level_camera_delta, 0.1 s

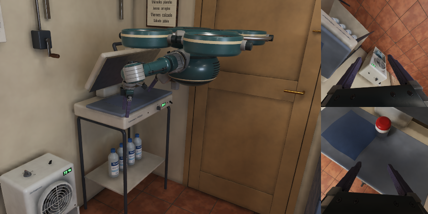R -61 487 1755, -55 83 3, 5 0 100, 80. L -172 487 1287, -14 98 10, 31 14 -94, 80. Camera 1456, 1 33 94, 100 -3 0

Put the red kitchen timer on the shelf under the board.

R467505506502505517500 L500500500
